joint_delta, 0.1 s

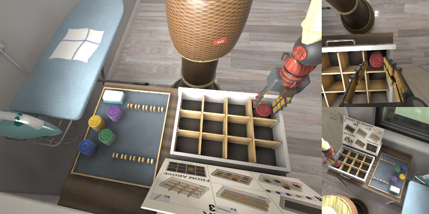R joints -7 25 45 91 0 19 30, 528 61 106, 0 0 -100, 39 92 0, 57. Torso joints 415. Camera 773 -332 728, -49 1 -87, 22 97 -11

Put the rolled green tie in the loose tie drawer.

R546475497520500510454513
